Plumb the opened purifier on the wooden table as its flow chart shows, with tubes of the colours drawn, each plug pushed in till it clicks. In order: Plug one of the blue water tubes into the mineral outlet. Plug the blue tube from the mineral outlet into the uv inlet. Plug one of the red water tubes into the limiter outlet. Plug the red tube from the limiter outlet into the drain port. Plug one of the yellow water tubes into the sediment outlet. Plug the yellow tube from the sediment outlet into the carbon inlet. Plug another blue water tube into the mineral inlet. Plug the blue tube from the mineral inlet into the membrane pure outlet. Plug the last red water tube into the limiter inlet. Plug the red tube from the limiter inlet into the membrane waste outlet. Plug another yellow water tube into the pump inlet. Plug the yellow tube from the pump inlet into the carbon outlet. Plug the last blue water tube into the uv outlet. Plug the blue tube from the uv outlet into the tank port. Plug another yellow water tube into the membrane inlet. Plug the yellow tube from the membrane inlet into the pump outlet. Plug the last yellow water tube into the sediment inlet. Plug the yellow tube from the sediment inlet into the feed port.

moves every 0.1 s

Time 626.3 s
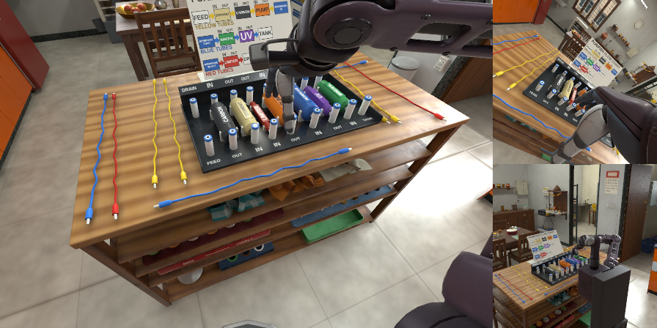C549 R513556331500600500478500598080t513490603i518589604m503590605r489590602l476588586e584518294 E488549

R499500499
R499497499
R499490499e501491500
R499481499e501482500
R499475499e501476500
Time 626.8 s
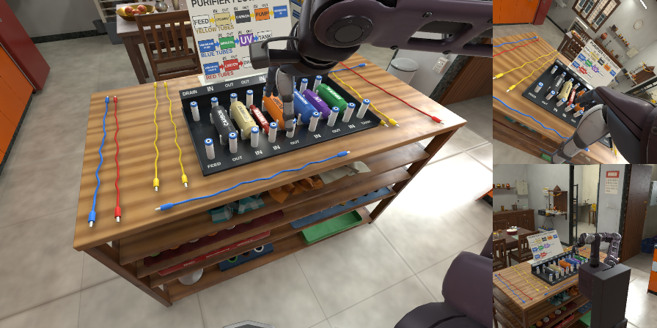C549 R513555331500600500478500598080t513490603i518589604m503590605r489590602l476588586e584519294 E488549

R499473499e500475499
R499472499e500476499
R499476499e500478499
R499481500e501480500
R499490500e501486501
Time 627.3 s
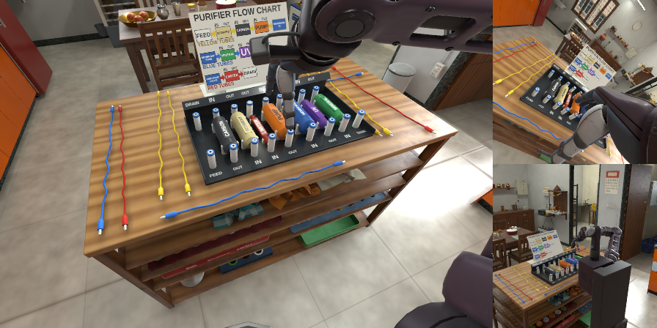C549 R513555331500600500478500598080t513490603i518589604m503590605r489590602l476588586e584518294 E488549

hold
R499500499
hold
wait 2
Rm500499500
Ri498500500m500484499r500491501l500498501
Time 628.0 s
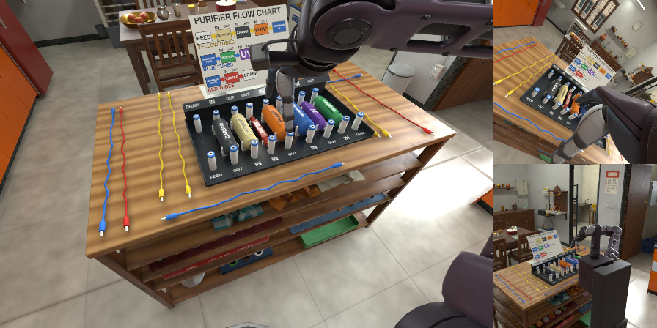C549 R513556331500600500478500598080t513490603i518589604m503589605r489590602l476588586e584518294 E488549

Ri496500500m500463488r500464495l502480506
Ri496500500m501452468r502446473l505455497
Ri497500500m502463463r502455456l506448474
Rm502483472l504465460
Rr501496480
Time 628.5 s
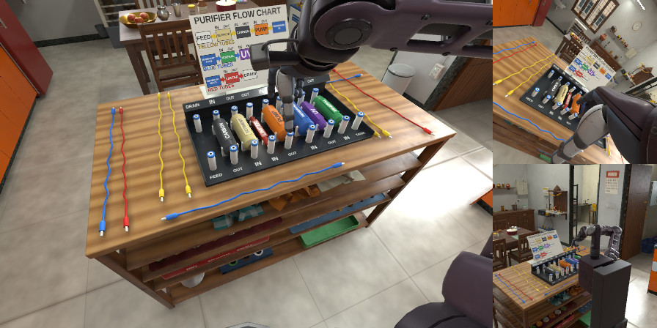C549 R513556331500600500479500598061t513490603i513589604m505537569r491533564l482532566e584518294 E488549

Rm500498494l500499487
Rm500500496r500500498l501500498
Rr500501496l500501498 B504500505
Rr500501497l500501497 B513499517
B525498533
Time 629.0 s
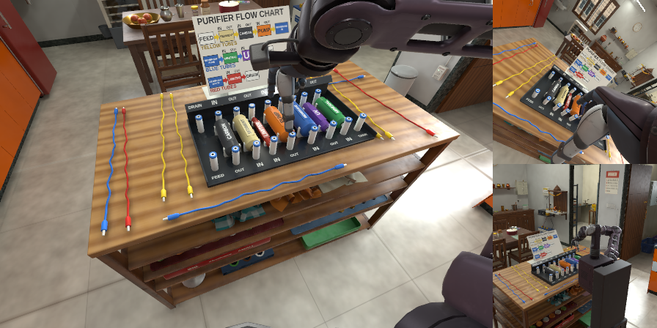C549 R513555331500600500478500598061t513489603i513589604m505537563r492534556l482533551e584518296 E488549

Rr500500499 B537498548
B547498560
B552498567
B555498571
B554498570
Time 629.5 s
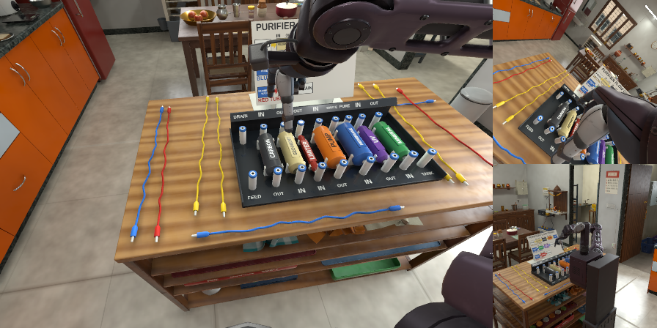C549 R512556331500600500478500598061t513489603i513589604m505537563r492534555l482533550e584518294 E488549

B549498564
B541499554
B532499541
B519499524
hold
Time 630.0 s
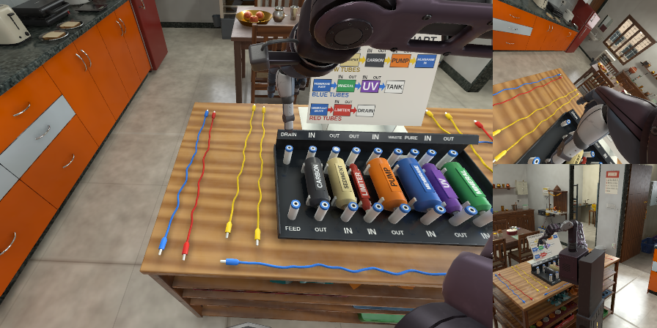C549 R513556330500600499479501598061t513489603i513589604m505537563r492534555l482533550e585517292 E488549

hold
hold
R498500500
hold
hold
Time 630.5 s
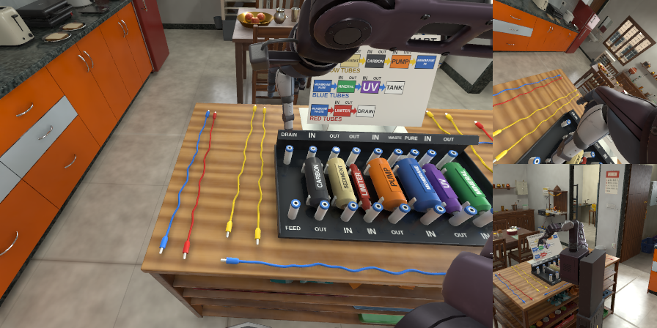C549 R513556331500600500478500598061t513489603i513589604m505537563r492534555l482533550e584518295 E488549

hold
hold
hold
hold
hold
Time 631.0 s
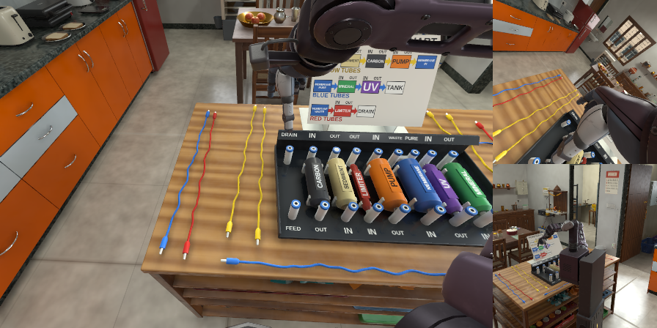C549 R513556331500600500478500598061t513489603i513589604m505537563r492534555l482533550e584518294 E488549

R497501500499499499500
R492504501498496498500
R484510503495491497500
R474518505492484496500e482509520
R464525507489479496500e474516528
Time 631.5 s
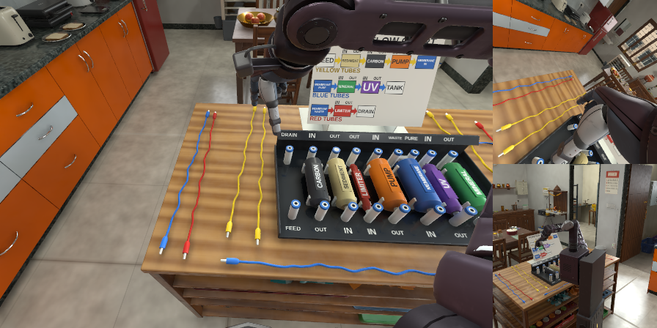C549 R505561332506599491463510592061t513489603i513589604m505537563r492534555l482533550e579519300 E488549

R456532506487474497500e467521531
R448539503486470499500e461530533
R443544498486468502500e458539532
R439549493485467506500e454546529
R436551487485468510500e454553523
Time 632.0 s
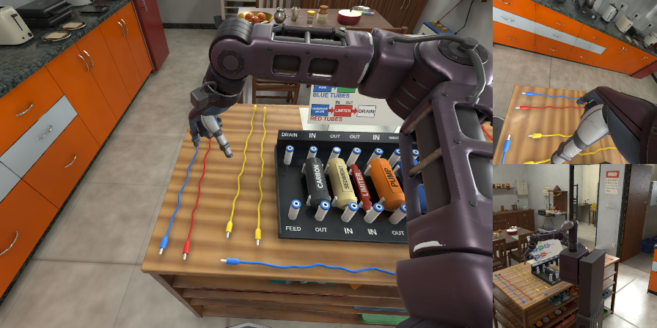C549 R477583331514595471420528553061t513489603i513589604m505537563r492534555l482533550e558535316 E488549

R437551482486471514500e454558516
R441549478487474517500
R447544476489479517500
R455537476491484516500
R463530478493489515500
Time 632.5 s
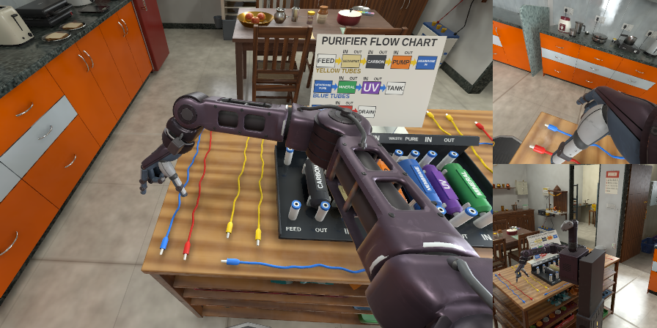C549 R450606320504589455401511513061t513489603i513589604m505537563r492534555l482533550e536563319 E488549

R473522482495493512500
R484513489497496507500
R492506495
R497501498500500501500
hold
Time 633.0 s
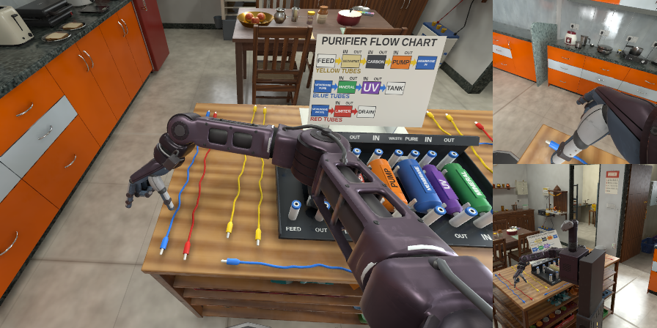C549 R444611316498587451400502507061t513489603i513589604m505537563r492534555l482533550e531572317 E488549

hold
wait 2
R500500498
R499499497
hold
hold
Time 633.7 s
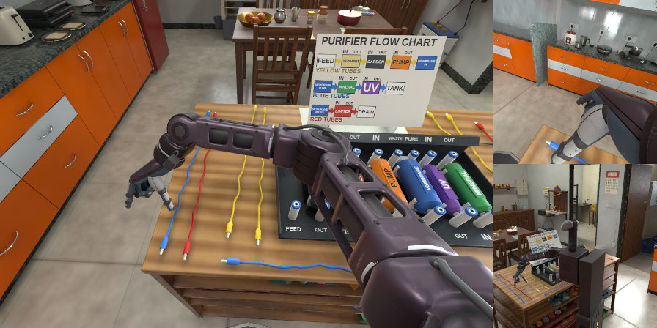C549 R444611316498587452400502508061t513489603i513589604m505537563r492534555l482533550e531572317 E488549

hold
B500499502
B498497508
R500500499 B494494519
B491490531
B488485543
